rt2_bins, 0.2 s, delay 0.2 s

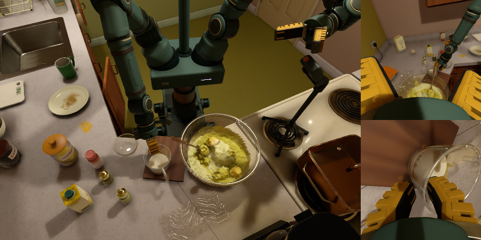R 553 -197 86, 44 11 -89, 85 26 46, 19. L 489 230 488, 35 -93 -12, -90 -30 -30, 87. Camera 941 -129 836, -56 6 -83, 12 99 -1

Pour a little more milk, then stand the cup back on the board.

0 127 127 130 129 129 128 126 128 128 128 128 128 128 1
